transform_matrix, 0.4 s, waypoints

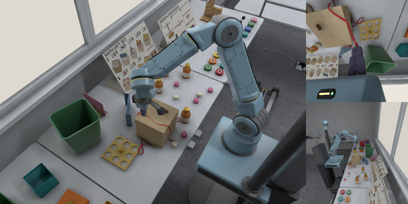R 453 224 315, 0 -1 -100, -8 100 -1, 0. Base. Camera 101 717 1093, 34 -55 -76, -85 -53 1
matrix: -0.997 -0.083 0.005 0.453 -0.083 0.997 -0.009 0.224 -0.004 -0.010 -1.000 0.315; gripper: 0.000
base: 0.000 0.000 0.000

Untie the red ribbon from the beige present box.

matrix: -0.997 -0.082 0.008 0.443 -0.082 0.997 0.003 0.289 -0.008 0.002 -1.000 0.247
